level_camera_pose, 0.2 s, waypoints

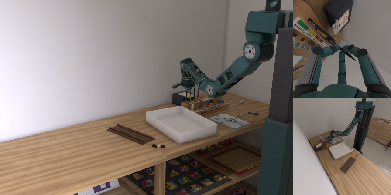R 281 566 2076, 25 47 85, 13 -88 45, 8, tips 0 -16 153, 9 5 153, -9 5 153. Base. Camera 747, 0 30 95, 100 0 0
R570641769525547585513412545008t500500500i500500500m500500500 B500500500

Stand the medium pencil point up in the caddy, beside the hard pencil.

R570642769525547585514412545000i486492491m514492491
